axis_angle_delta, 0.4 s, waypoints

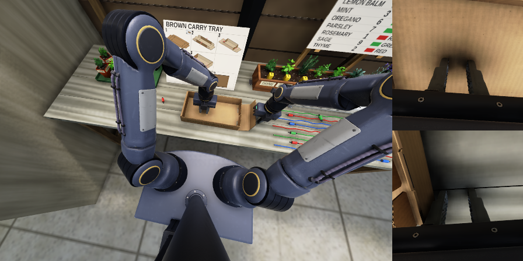R 403 -243 19, -1 13 -99, 0 -99 -13, 30. L 414 39 15, -2 0 -100, 1 -100 0, 26. Base. Camera 28 10 642, 38 7 -92, 18 -98 0

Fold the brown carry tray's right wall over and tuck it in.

right position: -0.3 1.7 0.7; rotation: 1.00 -0.01 0.00 13.6; gripper: 3.0
left position: -0.1 0.0 -1.2; rotation: 0.05 0.99 -0.11 0.8; gripper: 2.6
base: 0.0 0.0 0.0
